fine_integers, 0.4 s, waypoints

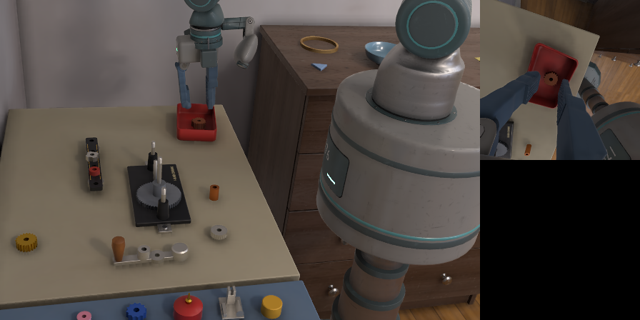R 404 -193 62, -8 0 -100, -99 -9 8, 36. Base. Camera 523 991 652, -15 -84 -52, -99 11 10
40427,-19282,6243,22736,-20781,-908,3552,0,0,0

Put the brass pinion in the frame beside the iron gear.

44130,-13914,9047,20951,-22754,-1264,3552,-4,-1,0
